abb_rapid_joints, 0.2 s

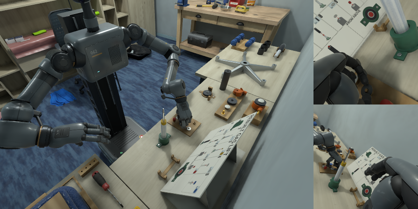R joints 9 60 20 109 111 -81 -27, 507 -319 1041, 5 42 -91, 58 73 37, 96, tips 17 -13 122, 29 106 123, 6 107 125, -18 107 121. L joints 34 52 -55 109 33 -53 42, 584 119 800, 3 -1 -100, -91 41 -3, 8, tips 18 -28 107, 25 -62 108, 6 -44 70, -13 -40 62. Torso joints 614. Base. Camera 925 -381 1525, -53 49 -69, 70 71 -4
T_ROB_R: MoveAbsJ [8.5,60.4,19.7,109.4,110.9,-80.9,-27.4], vmax, fine, tool0;
T_ROB_R: g_MoveTo 96.0;
T_ROB_R: Set_thumb [16.9,-12.7,121.9];
T_ROB_R: Set_index [29.1,106.0,123.5];
T_ROB_R: Set_middle [5.6,107.0,124.6];
T_ROB_R: Set_ring [-18.0,106.8,121.1];
T_ROB_L: MoveAbsJ [34.3,52.3,-55.4,109.0,32.7,-53.0,41.9], vmax, fine, tool0;
T_ROB_L: g_MoveTo 8.3;
T_ROB_L: Set_thumb [17.5,-27.9,107.5];
T_ROB_L: Set_index [25.3,-61.5,108.3];
T_ROB_L: Set_middle [5.6,-43.9,70.5];
T_ROB_L: Set_ring [-13.2,-40.2,62.4];
Set_torso [613.8];
Set_base [0.0,0.0,0.0];

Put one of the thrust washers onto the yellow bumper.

T_ROB_R: MoveAbsJ [8.4,60.4,19.7,109.4,110.8,-80.9,-27.5], vmax, fine, tool0;
T_ROB_L: MoveAbsJ [36.1,54.2,-55.0,111.4,34.9,-54.7,42.5], vmax, fine, tool0;
T_ROB_L: g_MoveTo 0.0;
T_ROB_L: Set_thumb [18.2,-30.2,106.6];
T_ROB_L: Set_index [25.4,-58.3,107.0];
T_ROB_L: Set_middle [5.6,-43.9,67.5];
T_ROB_L: Set_ring [-13.2,-40.2,59.4];
Set_torso [614.7];
